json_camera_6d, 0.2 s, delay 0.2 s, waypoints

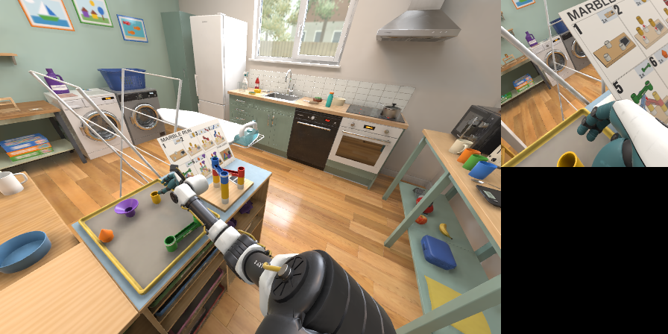R -397 92 758, -87 46 18, -13 -56 82, 47, tips 15 16 124, 24 78 126, 6 78 125, -10 40 66, -21 39 59. Base. Head -57 31. Camera 1420, 6 -83 -56
{"arm": {"position": [-0.397, 0.092, 0.758], "rotation": [-0.475, -0.692, -0.544, -0.125, -0.559, 0.820], "gripper": 0.047, "thumb": [0.015, 0.016, 0.124], "index": [0.024, 0.078, 0.126], "middle": [0.006, 0.078, 0.125], "ring": [-0.010, 0.040, 0.066], "little": [-0.021, 0.039, 0.059]}, "base": [0.000, 0.000, 0.000], "head": [-1.001, 0.549]}

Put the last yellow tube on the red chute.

{"arm": {"position": [-0.429, 0.126, 0.775], "rotation": [-0.485, -0.682, -0.548, -0.124, -0.566, 0.815], "gripper": 0.047, "thumb": [0.015, 0.016, 0.124], "index": [0.024, 0.078, 0.126], "middle": [0.006, 0.079, 0.125], "ring": [-0.010, 0.040, 0.065], "little": [-0.022, 0.039, 0.059]}, "base": [0.000, -0.001, 0.001], "head": [-0.992, 0.549]}
